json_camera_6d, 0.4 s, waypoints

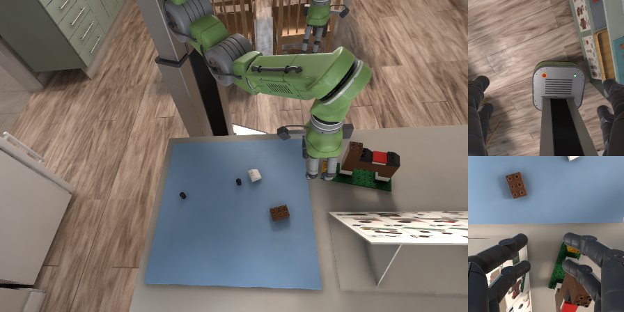R 193 19 601, 13 55 83, 3 -84 55, 40, tips 18 -28 147, 18 28 147, -18 28 147, -18 -28 146. L 292 -406 922, 13 55 83, -42 79 -46, 126, tips 18 74 147, 18 -74 147, -18 -74 147, -18 74 147. Base. Camera 1565, -13 -55 -83
{"right": {"position": [0.193, 0.019, 0.601], "rotation": [-0.991, 0.048, 0.126, 0.029, -0.837, 0.547], "gripper": 0.040, "thumb": [0.018, -0.028, 0.147], "index": [0.018, 0.028, 0.147], "middle": [-0.018, 0.028, 0.147], "ring": [-0.018, -0.028, 0.146]}, "left": {"position": [0.292, -0.406, 0.922], "rotation": [0.900, 0.286, -0.328, -0.417, 0.786, -0.456], "gripper": 0.126, "thumb": [0.018, 0.074, 0.147], "index": [0.018, -0.074, 0.147], "middle": [-0.018, -0.074, 0.147], "ring": [-0.018, 0.074, 0.147]}, "base": [0.000, 0.000, 0.000]}

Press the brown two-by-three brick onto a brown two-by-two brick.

{"right": {"position": [0.126, 0.105, 0.637], "rotation": [-0.976, 0.217, 0.006, -0.177, -0.808, 0.563], "gripper": 0.041, "thumb": [0.018, -0.028, 0.147], "index": [0.018, 0.028, 0.146], "middle": [-0.018, 0.028, 0.147], "ring": [-0.018, -0.028, 0.147]}, "left": {"position": [0.293, -0.405, 0.922], "rotation": [0.900, 0.286, -0.328, -0.416, 0.787, -0.456], "gripper": 0.126, "thumb": [0.018, 0.074, 0.147], "index": [0.018, -0.074, 0.147], "middle": [-0.018, -0.074, 0.147], "ring": [-0.018, 0.074, 0.147]}, "base": [0.000, 0.000, 0.000]}
